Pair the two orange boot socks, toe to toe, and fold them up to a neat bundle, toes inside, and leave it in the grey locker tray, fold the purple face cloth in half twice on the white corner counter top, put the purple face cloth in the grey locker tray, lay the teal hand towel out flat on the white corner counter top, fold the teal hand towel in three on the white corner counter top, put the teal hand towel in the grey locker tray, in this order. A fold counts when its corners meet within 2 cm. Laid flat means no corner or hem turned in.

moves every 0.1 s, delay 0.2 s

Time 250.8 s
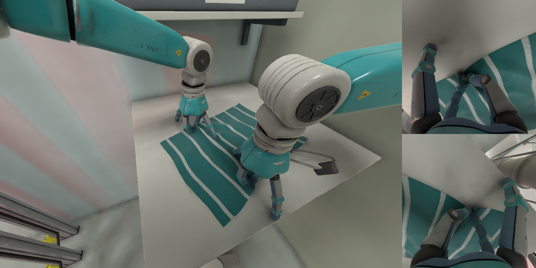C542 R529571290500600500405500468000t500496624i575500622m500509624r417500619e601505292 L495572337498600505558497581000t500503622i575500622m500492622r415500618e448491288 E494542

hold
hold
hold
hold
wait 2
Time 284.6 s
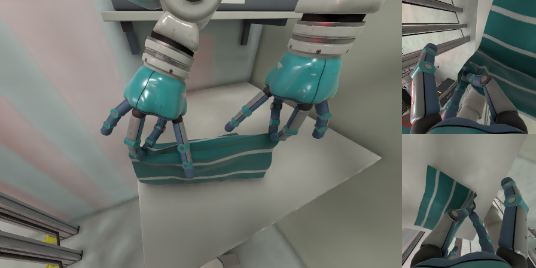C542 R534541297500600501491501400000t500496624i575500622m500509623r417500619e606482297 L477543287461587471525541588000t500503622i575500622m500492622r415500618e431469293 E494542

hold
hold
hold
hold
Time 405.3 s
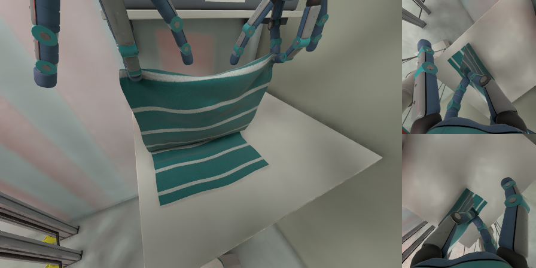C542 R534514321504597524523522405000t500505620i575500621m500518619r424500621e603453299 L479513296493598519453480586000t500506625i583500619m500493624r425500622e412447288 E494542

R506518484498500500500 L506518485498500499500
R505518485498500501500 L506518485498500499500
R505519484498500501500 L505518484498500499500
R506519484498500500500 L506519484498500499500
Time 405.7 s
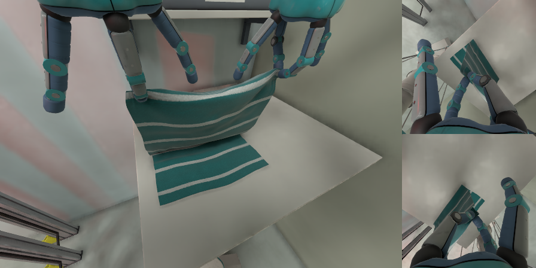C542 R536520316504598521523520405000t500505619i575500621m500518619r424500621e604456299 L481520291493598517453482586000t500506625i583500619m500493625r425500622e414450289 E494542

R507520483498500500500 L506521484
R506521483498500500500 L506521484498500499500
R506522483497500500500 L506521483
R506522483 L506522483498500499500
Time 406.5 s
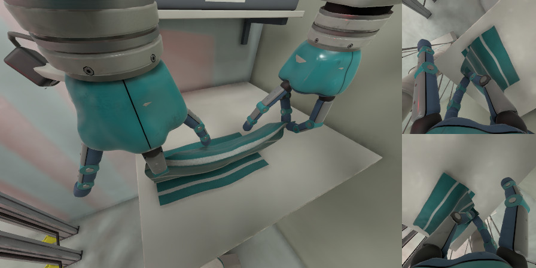C542 R541539302503599515522514403000t500505619i575500621m500518619r424500621e609467297 L486539277496599512452487587000t500506625i583500619m500493625r425500622e422464293 E494542

R504512490 L504512490
hold
R500499499
hold
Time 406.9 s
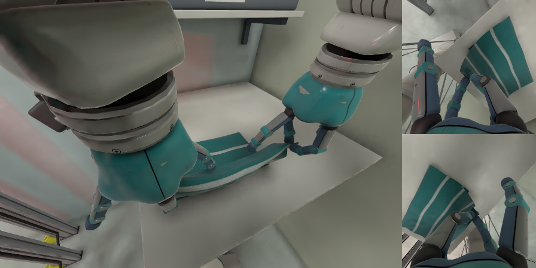C542 R543546297503599513522512403000t500505619i575500621m500518619r424500621e611473296 L488546272496599510452489587000t500506625i583500619m500493625r425500622e426471293 E494542

hold
hold
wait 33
R500499500 L499499501
R498502506499500500500e497498502 L496501508500500499500e493497499
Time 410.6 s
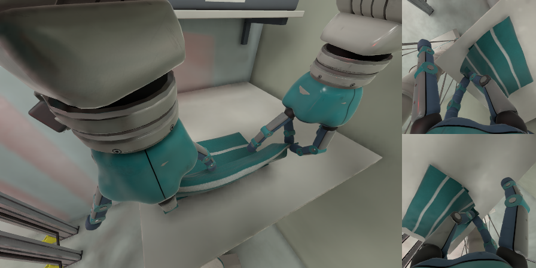C542 R543546297503599513522512403000t500505619i575500621m500518619r424500621e611473296 L488545272496599510452489587000t500506625i583500619m500493625r425500622e426471293 E494542

R495505513498500500500 L493504516499500499500
R493506518498500501500 L491505521
R493506519 L491505522499500500500
R492506520499500500500 L492505522499500500500
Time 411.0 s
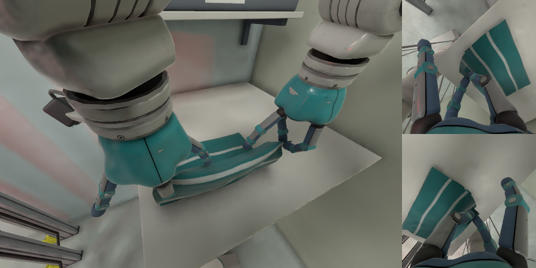C542 R541549301503599511522510403000t500505619i575500621m500518619r424500621e609473297 L486547277497600509452491587000t500506625i583500619m500493625r425500622e423471293 E494542

R491506521 L491505522499500499500
R492506522499500500500 L491506522499500499500
R492508522499500500500 L492508522
R493511520498500501500 L492511520499500500500
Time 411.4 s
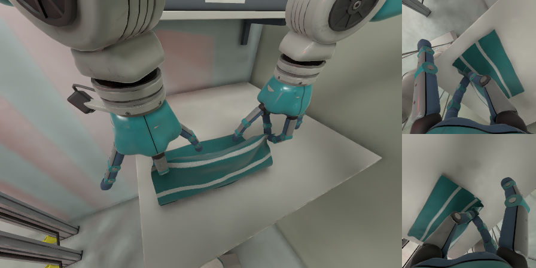C542 R538552310502600509522508403000t500505619i575500621m500518619r424500621e606475299 L482550287498600507452493587000t500506625i583500619m500493625r425500622e417472292 E494542

R493513518 L492513519
R494514516499500501500 L493514516499500499500
R495514514499500501500 L495514513
R496515512498500501500 L495515512499500500500
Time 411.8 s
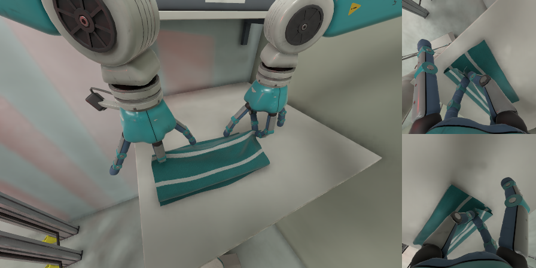C542 R534557319501600506522506403000t500505619i575500621m500518619r424500621e601479300 L479555296498600506452494587000t500506625i583500619m500493625r425500622e413474290 E494542

R496515510 L496514510499500500500e503506500
R498509505 L498509505
R500502501500500500500
L500499499
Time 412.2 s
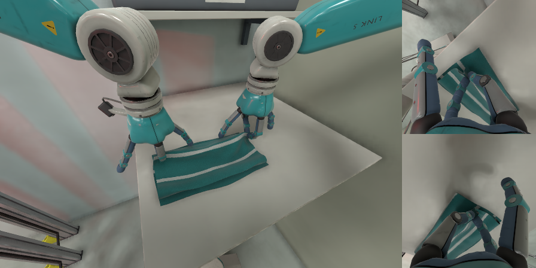C542 R532564324500600504522504403000t500505619i575500621m500518619r424500621e597483301 L477562301498600504452496587000t500506625i583500619m500493625r425500622e413478290 E494542

hold
hold
hold
hold
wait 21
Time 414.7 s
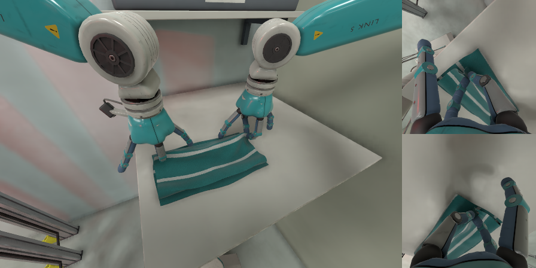C542 R532564324500600504522504403000t500505619i575500621m500518619r424500621e597484301 L477562301499600504452496587000t500506625i583500619m500493625r425500622e413478290 E494542

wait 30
R499499500 L500499500
R498502503499500500500 L499503503499500500500
R497506506 L497506505
R497508507498500501500 L497508506499501499500
R498508506498500501500 L498509505499500499500
R499508503 L499509502498500499500
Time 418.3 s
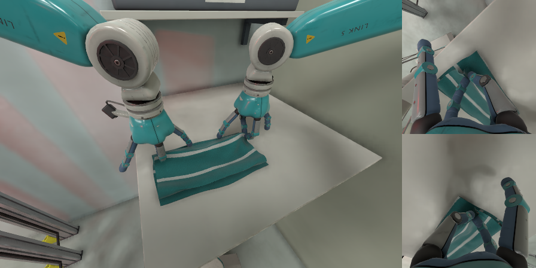C542 R532566326500600503522503403000t500505619i575500621m500518619r424500621e595485301 L476564303499600503452497588000t500506625i583500619m500493625r425500622e413479290 E494542

R500508500499500500500t500520483 L500507499
L500504498
hold
Rt500520482m500471481
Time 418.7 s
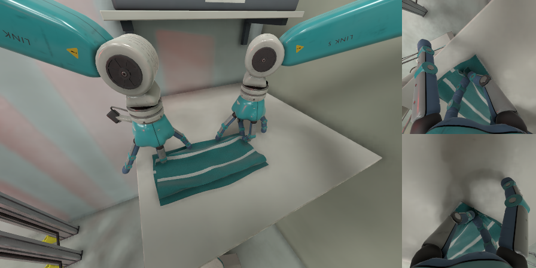C542 R531570327500600500522500402000t500505620i575500621m500518619r424500621e593488301 L476568303500600501452500588000t500506625i583500619m500493625r425500622e413482289 E494542

R500499499
Rt500519483m500471482 Lt500470475m500539463
Rt500509491i505500498m500478489r495500498 Lt500480484i504500497m500528476r494500497
Rt500486501i514500493m500494499r486500492 Lt500504496i506500496m500503493r486500492
Rt500473504i518500490m500507503r484500490 Lt500518498i511500492m500482498r485500491
Rt500471503i514500491m500512504r485500490 Lt500519499i510500492m500478499r489500493
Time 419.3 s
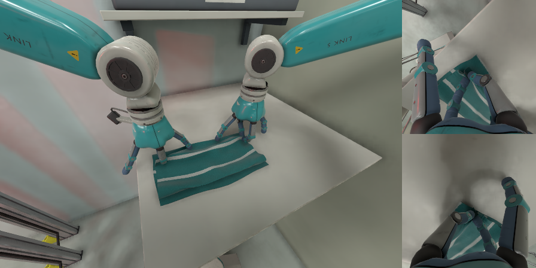C542 R531570327500600500522500402000t500504620i578500620m500517620r422500620e593488301 L476569303500600501452499588000t500506624i584500618m500493624r422500621e413482289 E494542

Rt500479502i509500493r490500493 Lt500518501m500479502r490500492
Rt500491500 Lt500508500i506500495m500490501
Rm500502500 Lt500502501i506500495m500497501
Ri502500498 Li503500497
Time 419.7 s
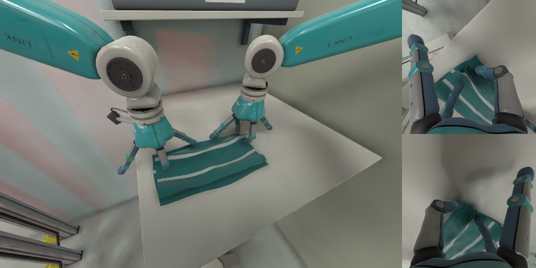C542 R531570327500600500522500402038t500474623i595500610m500526623r404500609e593488301 L476569303500600501452499588038t500526623i592500612m500474622r407500611e413482289 E494542

Li502500498
hold
hold
Li503500497
hold
hold
Li502500498
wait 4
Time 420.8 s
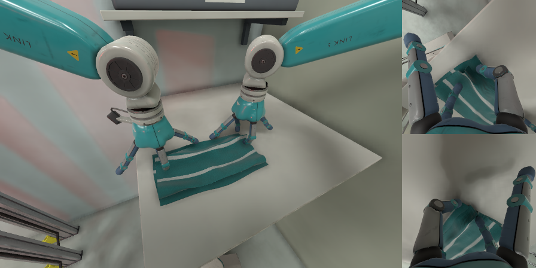C542 R531570327500600500522500402040t500473623i595500610m500526623r405500610e593488301 L476569303500600501452499588040t500527624i594500611m500473623r404500608e413482289 E494542

R501490498 L500491500i502500498
R501481496 L500483500
R501477496e505484502 L500479501
R501478497 L500481500i502500498
R501486498 L500488500
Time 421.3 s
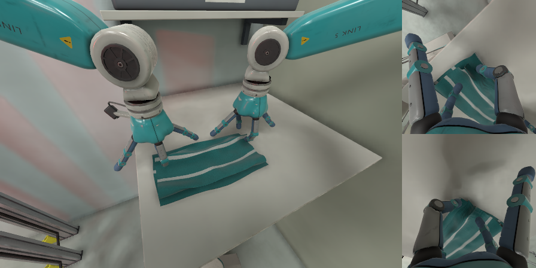C542 R531566326500600500522500402040t500473623i595500610m500526623r405500610e594486301 L476564304500600501452499588040t500527624i593500611m500473623r404500608e412480289 E494542

hold
Li502500498
hold
R500499499t500504500m500496500 Lt500495500i504500496m500504500
R500503498500498500500t500505500 L499503499500501500500t500494500m500505500
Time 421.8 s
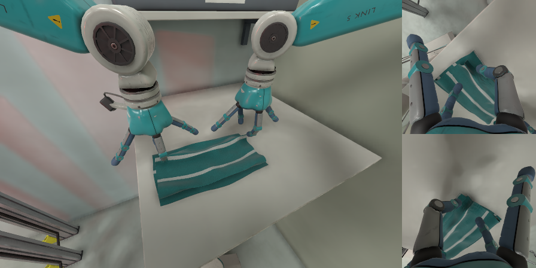C542 R532561326500600500522500402040t500473623i595500610m500527623r405500610e596482302 L476561304500600501452499588040t500527624i592500612m500473623r404500608e412477290 E494542

R501508498500497500500m500496500 L499507498500502500500t500494500m500505500
R502510499500496499500t500505500m500496500 L499509498500503500500t500495500m500505500
R501510499500496500500t500505500m500496500 L499508499500504500500m500505500
R501510499500496500500m500496500 L499509499500504500500t500494497i503500497m500508497r501500501
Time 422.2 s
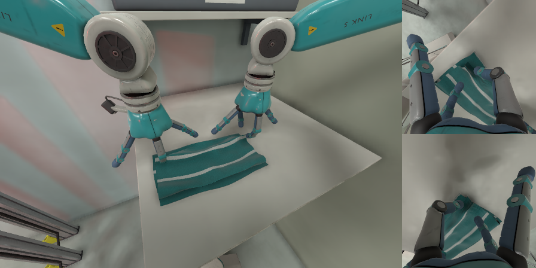C542 R532564326500600500525500403032t500478623i595500610m500523623r405500610e595483301 L476563304500600500454500589029t500520624i592500612m500478623r404500608e412478289 E494542

R501510499500496500500t500506497i501500499m500491496r500500499 L499509498500503500500t500499500i504500496m500503500r499500500
R501510499500497500500t500501500i502500498m500498500r499500499 L499509498500503500500i503500497
R501509499500497500500t500504498i501500499m500494497r499500499 L499508499500503500500t500502501
R501505499t500508497i499500501m500489495r501500501 L499504499
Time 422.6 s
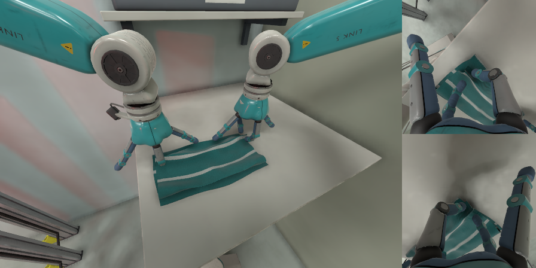C542 R532569326500600500531500405019t500484622i594500610m500516621r406500611e594486301 L475568303500600500458500591020t500516623i592500612m500483622r403500608e412481289 E494542

Rt500500501i502500498m500499500r497500498
Rt500501500i500500499m500498500r499500499
Ri497500502m500500501r502500502
Rt500501500m500500501r503500503
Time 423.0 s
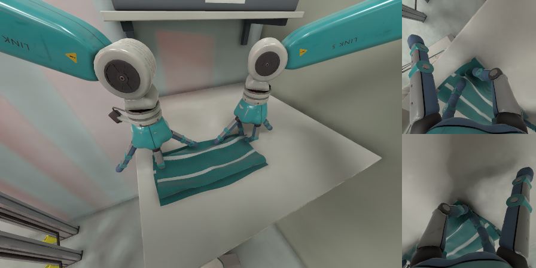C542 R533571326500600500533500406010t500488621i594500611m500511620r407500611e594487301 L475569303500600500460500592022t500518623i592500613m500483623r405500609e412482289 E494542

Rt500499501m500502502
Rr501500500
Ri504500497r498500499
Ri505500496r497500497
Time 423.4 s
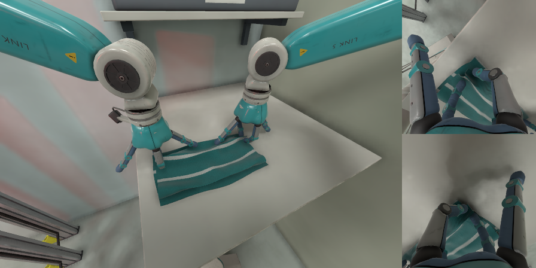C542 R533571325500600500533500406011t500487622i587500616m500512621r410500614e594487301 L475569303500600500460500592022t500518623i591500613m500483623r405500610e412482289 E494542

Ri506500495m500501501r496500497
Rt500499501m500502501
Rt500501500i505500496m500499500 Lt500496500i505500496m500504500r499500499
Rt500509495i504500497m500488493 Lt500495500m500505500
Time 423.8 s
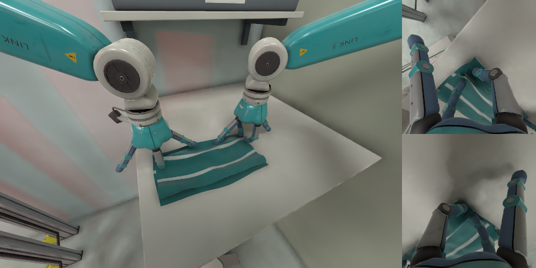C542 R533571326500600500533500405013t500487622i589500615m500513622r408500612e594487301 L475569303500600500460500592022t500518623i591500613m500483623r405500610e412482289 E494542

Rt500518489i502500499m500476483r502500501 Lt500495500m500505500
Rt500522484i498500502m500470475r504500503 Lt500495500m500506500
Rt500518487i495500504m500475479r505500504 Lt500495500m500506500
Ri495500504r506500504 Lt500495500m500506500
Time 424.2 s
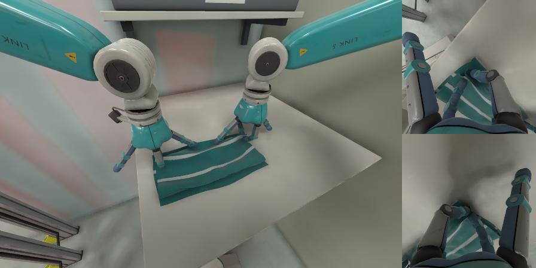C542 R533571326500600500533500405000t500493619i592500613m500506618r409500613e594487301 L475569303500600500460500592012t500513623i596500609m500487623r405500610e412482289 E494542

Ri496500503 Lt500495500m500506500
Ri497500502r504500503 Lt500495500m500507500
Rr505500503 Lt500495500m500508502
Rt500518487 Lt500493499m500509500
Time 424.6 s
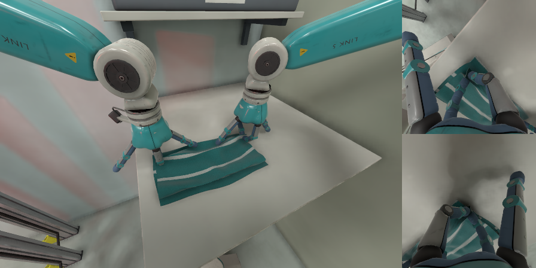C542 R533571326500600500533500405000t500493619i587500616m500506618r415500617e594487301 L475569303500600500460500592001t500507624i596500609m500493624r405500610e412482289 E494542

Ri499500501r502500501 Lt500492498
Ri498500501r502500501 Lt500487492i499500501m500522489r499500499
Ri499500501r502500501 Lt500476483i497500503m500538474r502500501
Lt500468474i494500505m500549457r504500504
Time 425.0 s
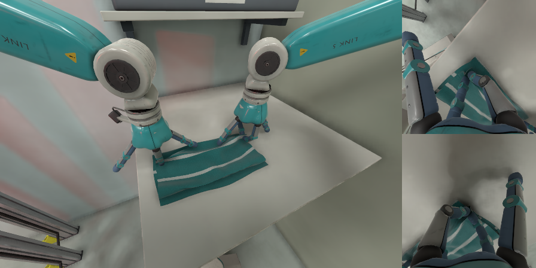C542 R533571326500600500533500405000t500493619i585500617m500506618r419500619e594487301 L475569303500600500460500592000t500506626i596500609m500493628r405500610e412482289 E494542

Rr502500501 Lt500468474i493500505r506500504
Ri502500498r502500501 Li494500504m500547458r505500504
Li495500504r505500504
R500499499 Lt500469475i494500504r506500504
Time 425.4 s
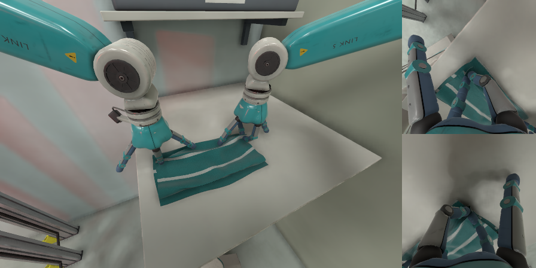C542 R533571326500600500533500405000t500494619i583500619m500506618r421500620e594487301 L475569304500600500460500592000t500506625i589500614m500495627r411500615e412482289 E494542

Rr501500500 Lr503500502
hold
Rr502500501 Li496500502r502500501
Rr502500501 Li496500502
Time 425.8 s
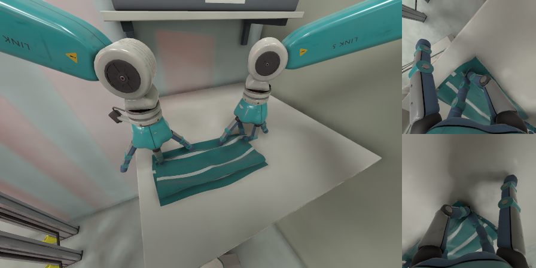C542 R533571325500600500533500405000t500494619i580500620m500506618r422500621e594487301 L475569303500600500460500592000t500505625i583500618m500495627r416500618e412482289 E494542

Li496500502
Li496500502r502500501
Li496500502r502500501
Lr502500501
Lr502500501
Lr502500501
hold
Lr502500501
hold
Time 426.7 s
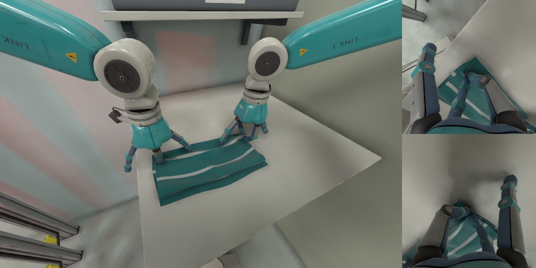C542 R533571325500600500533500405000t500494619i580500620m500506618r424500622e594487301 L475569303500600500460500592000t500505625i576500622m500495627r422500621e412482289 E494542

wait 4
R500492497507500502500 L500493496506500503500
R499486494513500505500 L500486492512500506500
R499483492515499507500 L500483490515500507500
R499484493514499506500 L500484491515500506500
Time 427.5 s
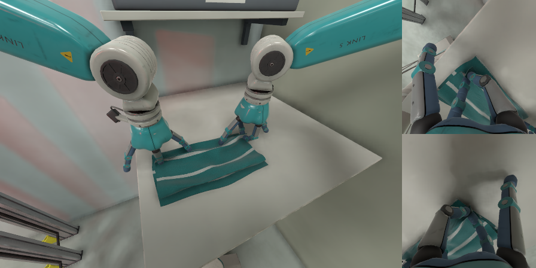C543 R533569325498600506533507406000t500494619i580500620m500506618r424500622e596486300 L475568302497600506460493592000t500505624i576500622m500495627r422500621e413481289 E494542

R499489496509500504500 L500490495509500504500
Rt500518486 L500496498503500501500
Rm500475479
hold
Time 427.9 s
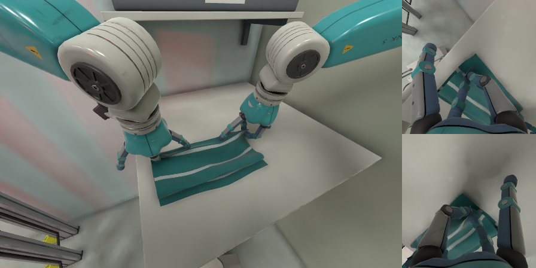C542 R532564323490597522532524408000t500493619i580500620m500505618r424500622e603484298 L474563300490597522462476589000t500505624i576500622m500495627r422500621e415477291 E494542

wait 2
Rt500518487 Lt500471477m500546459
Rt500509493m500485489r495500497 Lt500482485i505500497m500534474r496500497
Rt500492500i509500494m500505500r488500493 Lt500505497i512500493m500511490r487500492
Rt500480504i513500491m500521505r485500491 Lt500519500i519500487m500485496r486500491
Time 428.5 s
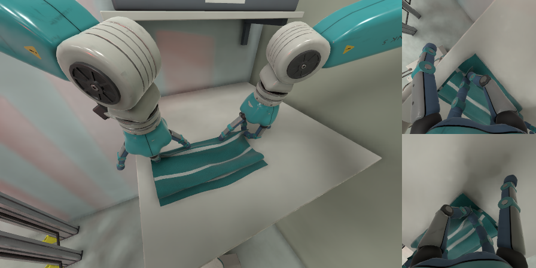C542 R532564323490597522532524408000t500493620i580500620m500505618r424500622e603484298 L474563300491597522461476589000t500505624i576500622m500495627r422500621e415477291 E494542

Rt500478504i512500491m500525505r486500491 Lt500522499m500479495r487500491
Rr490500493 Lt500522500i510500492m500470497r491500493
Rt500494501i504500497m500509502r494500495 Lt500510500i504500497m500481500
Rt500499500i504500497 Lt500502500m500492501
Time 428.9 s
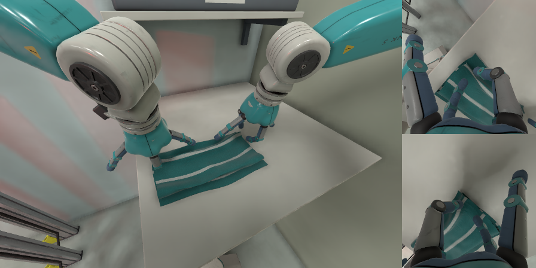C542 R532564323490597522532524408036t500474623i590500614m500523622r408500612e603484298 L474563300491597522461476589027t500524623i593500611m500484622r408500612e415477291 E494542

Li501500500
Ri503500497
Ri503500497
Ri503500497
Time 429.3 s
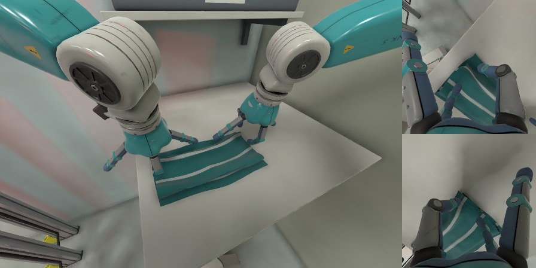C542 R532564323490597522532524408045t500471623i593500611m500529624r405500610e603484298 L474563300491597522462476589045t500529623i597500608m500471623r404500608e415477291 E494542

hold
Li501500499
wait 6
R499499503495500498500t500505500m500494499
R498500507490500496500
R496500510488500495500t500505500m500494500
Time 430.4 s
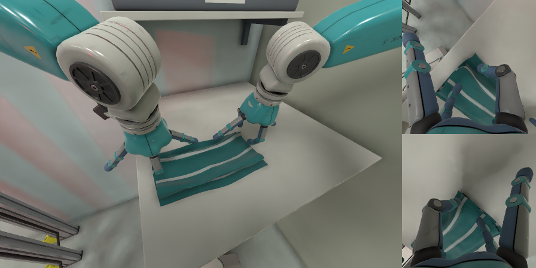C542 R532564323490597522532524408045t500471623i593500611m500529624r405500610e603484298 L474563300491597522462476589044t500529623i595500610m500471623r404500608e415477291 E494542

R496500509488500495500t500502499m500496499
R497500508488500495500t500510496i501500499m500485494r501500500
R497500508488500495500t500503499i503500498m500495498r499500499
R497501508489500496500t500507498i501500499m500489496r501500500
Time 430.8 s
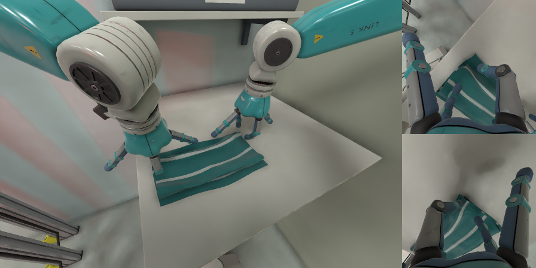C542 R531565327497600506533507406033t500477623i593500611m500523623r405500610e596484301 L474563300491597522462476589044t500529623i595500610m500471623r404500608e415477290 E494542

R497503506491500496500t500496502i503500497m500507503r498500498
R498505503494500497500t500496502r497500497
R499507502497500499500r498500498
R500509501498500500500
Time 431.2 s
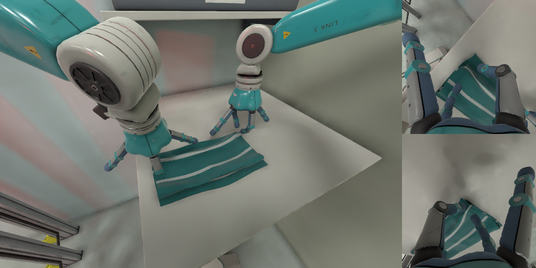C542 R530566330504599490533489406018t500483621i594500610m500514620r408500612e587485303 L474563300491597522462476589044t500529623i595500610m500471623r404500608e415477291 E494542

R500508500498500500500
R500504500
hold
hold
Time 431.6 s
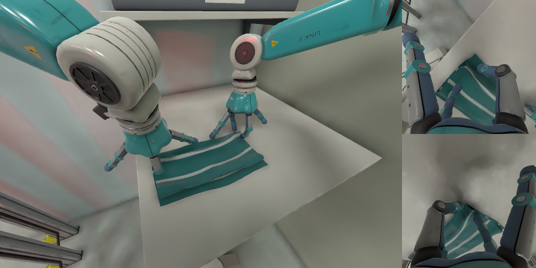C542 R529570331505599485533485407030t500478623i596500609m500521623r410500614e584488303 L474563300491597522462476589044t500529623i595500610m500471623r404500608e415477291 E494542

hold
R500500499t500505500m500496500r494500495
hold
R500500499t500505500m500496500
Rt500505500m500496500
R500498499t500504500m500496500
